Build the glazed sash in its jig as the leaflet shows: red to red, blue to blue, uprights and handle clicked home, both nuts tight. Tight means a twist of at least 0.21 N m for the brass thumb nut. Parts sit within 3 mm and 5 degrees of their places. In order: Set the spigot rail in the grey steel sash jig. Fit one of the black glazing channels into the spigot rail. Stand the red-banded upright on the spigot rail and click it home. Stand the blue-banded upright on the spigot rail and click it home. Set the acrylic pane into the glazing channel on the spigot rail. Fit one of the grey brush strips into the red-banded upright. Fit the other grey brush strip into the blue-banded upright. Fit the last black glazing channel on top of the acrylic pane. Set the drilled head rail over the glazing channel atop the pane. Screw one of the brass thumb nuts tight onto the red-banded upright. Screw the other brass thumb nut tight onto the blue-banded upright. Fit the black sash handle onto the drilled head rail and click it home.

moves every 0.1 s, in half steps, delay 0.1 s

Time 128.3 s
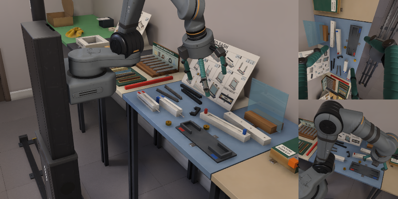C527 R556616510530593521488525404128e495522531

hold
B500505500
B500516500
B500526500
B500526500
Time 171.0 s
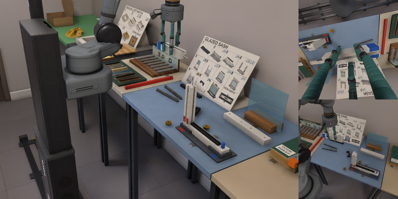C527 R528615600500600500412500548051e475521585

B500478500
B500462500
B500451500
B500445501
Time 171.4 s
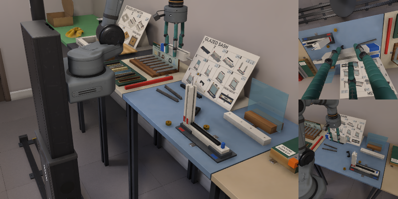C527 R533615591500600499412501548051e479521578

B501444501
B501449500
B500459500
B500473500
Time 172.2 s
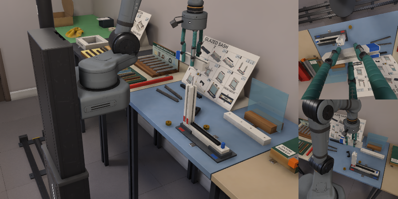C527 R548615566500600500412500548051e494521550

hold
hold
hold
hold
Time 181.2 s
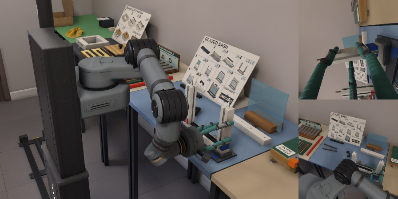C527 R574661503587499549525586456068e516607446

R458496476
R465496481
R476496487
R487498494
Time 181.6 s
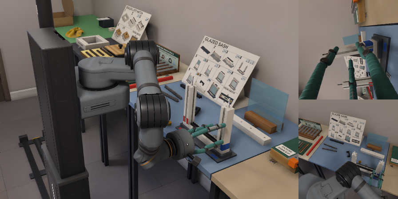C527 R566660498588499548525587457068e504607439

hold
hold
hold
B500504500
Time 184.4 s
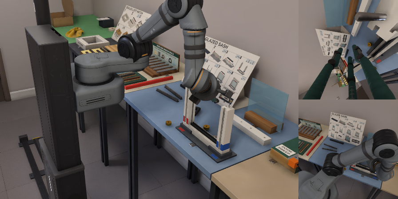C527 R571641539537558573534565432040e529542498

R579478559468470496500
R581480556465474491500
R584480550461476489500
R585480548456478486500
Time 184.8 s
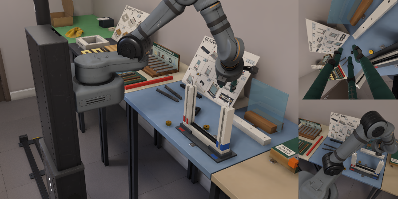C527 R588636552520575563552546428040e534538519

R587482545453480481500
R590484543447484478500
R590486539441486477500
R587488534437488476500
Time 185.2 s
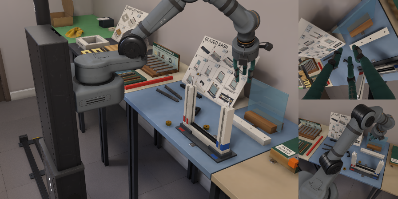C527 R607631562522590537567513427040e537539537

R580494527435490476500
R568502517437492480500
R553510508442492485500
R537518497453494491500
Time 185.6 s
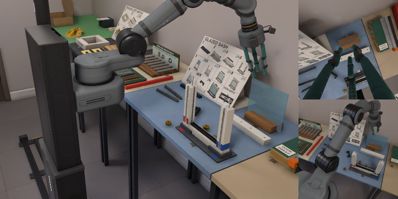C527 R624629569535593496573470438040e542548558

R522522490466496496500
R510516488480498498500
R503508494
hold
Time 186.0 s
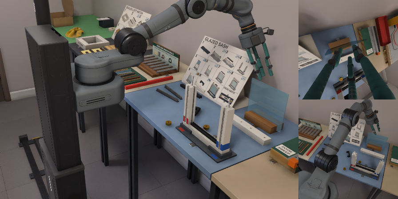C527 R630632569540588474573453451040e545560567

hold
hold
hold
R501502496
hold
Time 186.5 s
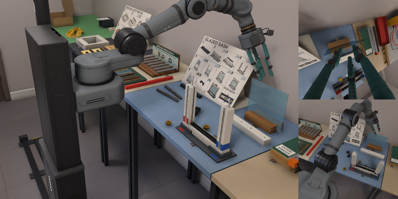C527 R630632569540588474573452451040e545560568

hold
hold
hold
R513520494
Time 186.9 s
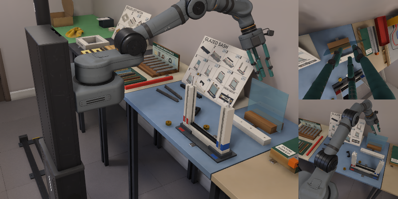C527 R630633568540588474573452451040e545560568

R528540491
R530546489
R524540490502498498500
R516532493
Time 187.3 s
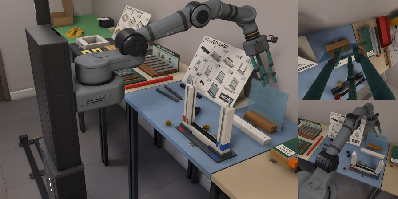C527 R635640567539588474573453451040e550568567

R512526492
R509516496
hold
hold
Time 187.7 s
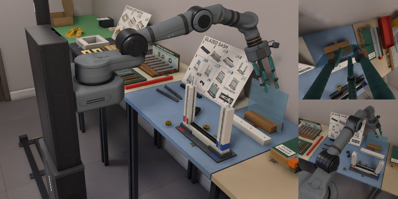C527 R637645565540588475573452451040e552572565

R498500502500500500460
R500500502
hold
hold
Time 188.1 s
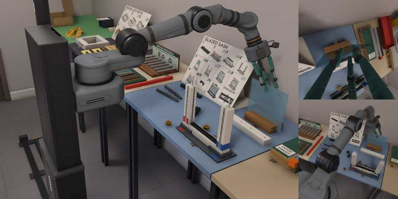C527 R637645565540588475573452451031e552572565

hold
hold
hold
hold
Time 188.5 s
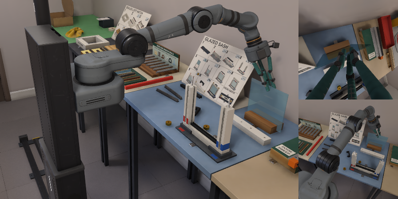C527 R637645565540588474573453451015e552572565

hold
hold
hold
hold
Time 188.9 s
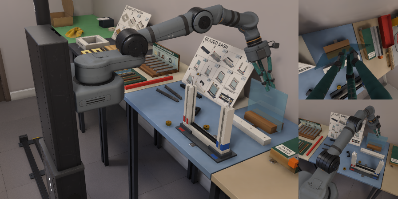C527 R636645565539588474573453451014e552573565

R506496503
R506492503
R504488503
R504484503
R504480501500500498500
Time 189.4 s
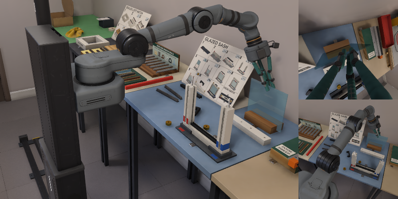C527 R636645565539588473574453451014e552573565

R502478498
R498502498502500498500
hold
hold
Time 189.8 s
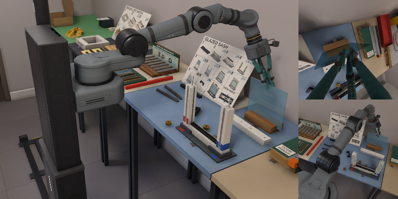C527 R635643564538588473574453451013e552573565

hold
hold
hold
R505510507
R509510508503500496500
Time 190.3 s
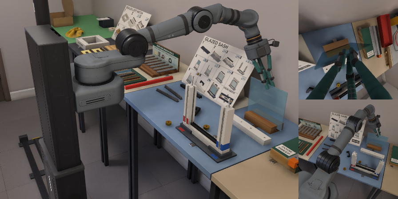C527 R635643564538589473574454451013e552573565

R512508510503500494500
R512504510
R512498510
R513494508
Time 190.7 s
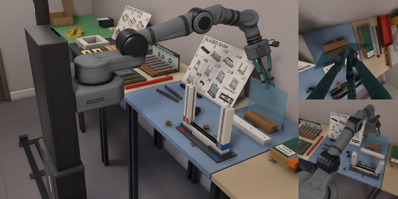C527 R635643565538588473574453451013e552574565

R513490508
hold
R511494506
R511496506503500492500
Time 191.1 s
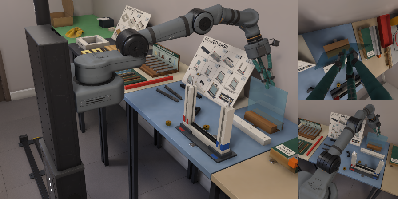C527 R636643565538589473574454451013e553574565

hold
hold
hold
R511494506
R509490504503500494500
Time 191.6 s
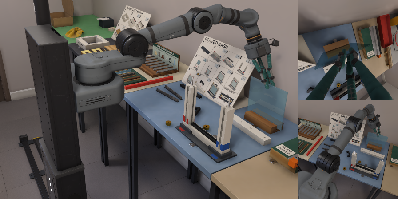C527 R635643565538588473574453451013e552573565

R508488503
R504488501503500496500
R500490500500500498500
R498492498500500500500
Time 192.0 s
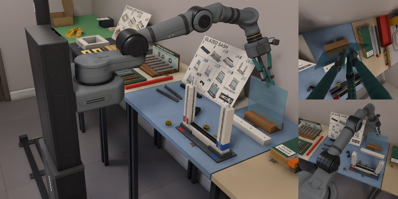C527 R635641565537589473574454451013e552572565

R496494497500500502500
R494496497500500502500
R496496497500500500500
R496496497500500500500
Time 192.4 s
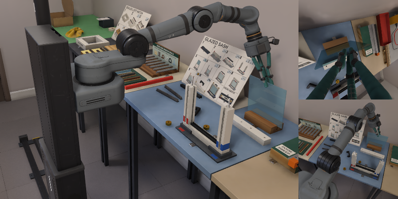C527 R633640564535589471575455452011e552572565

R494496497498500502500
R492496497
R494494497500500502500
R494492497
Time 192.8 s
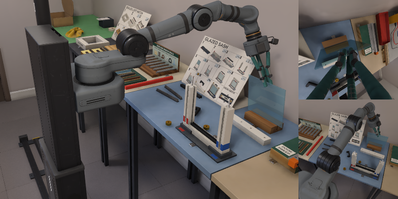C527 R632640563534589470576455453011e551570565

R496490497
R496488497
R496488499
R496490499
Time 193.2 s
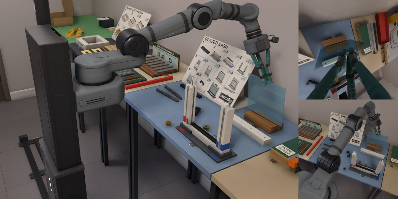C527 R631637562533590470576456453010e551569565

R498490500
hold
R500496500
hold
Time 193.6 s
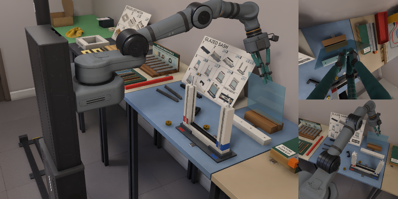C527 R631636562533590470576456453010e551568564

hold
hold
hold
R500496502
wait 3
R489470494498488500500
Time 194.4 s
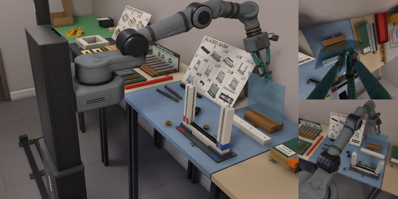C527 R631636563533590470576456453010e551568565

R478442488496474499500
R472422487496456497500
R474420487494440497500
R476426487490432498500
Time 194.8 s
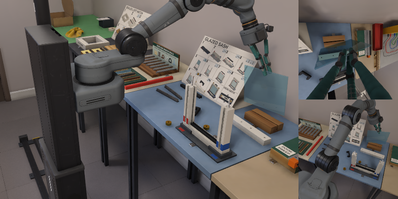C527 R627623561542588477585453475010e543551561

R476434489490430500500
R471438493490430500500
R463442491490430498500
R457448490490430498500
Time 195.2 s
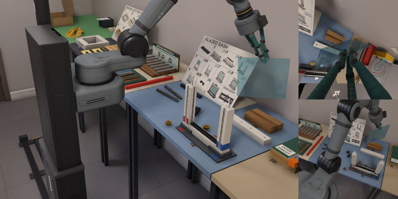C527 R621609559550586495584452525010e529534550

R452452487490428500500
R446456486489428502500
R440460485491428502500
R434464484491428502500e469486425
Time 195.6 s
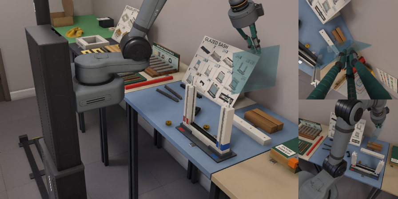C527 R610599556548586515559456568010e518525536

R428466481491428504500
R423470476493428505500
R422472473495428505500
R418476469495428505500
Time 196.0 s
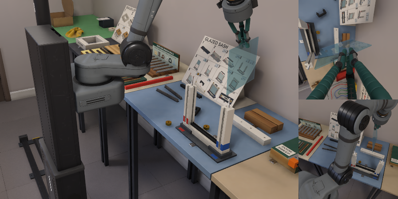C527 R595592551534589531516462591010e512522522

R415478464497426506500
R416482460497426506500
R419486456497428506500
R425492456499428506500
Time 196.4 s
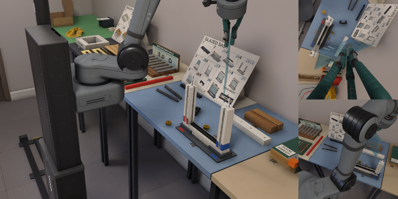C527 R577588542512591541466465588010e509522511

R433498455499428506500
R448506460497432504500
R461512466497440504500
R475516479497454504500
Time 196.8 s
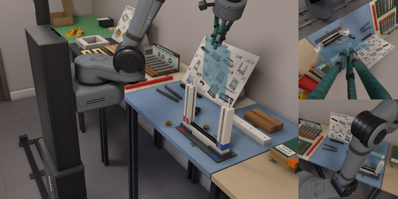C527 R564588533489591539428466560010e512524505

R488516490500468502500
R496510497500484502500
hold
R500500500
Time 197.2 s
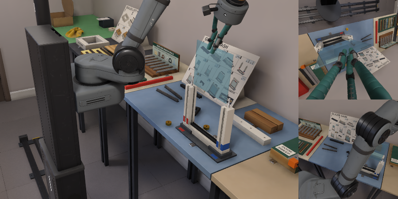C527 R562591531480591535418465545010e517526504

hold
hold
R500502498
R500506498
R500510500498498498500
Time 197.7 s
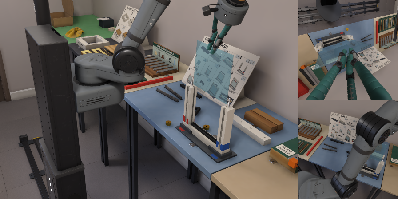C527 R562592531480592535418465545010e517526504

R498510500
R498508500500500500500
R500508500
R500508498
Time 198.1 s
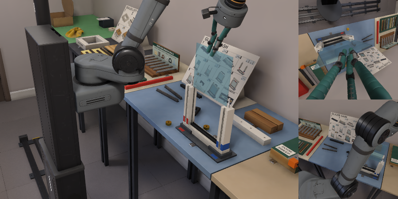C527 R561594531481592535417466545010e517526504

R500508500
R500508500
R500508500
hold
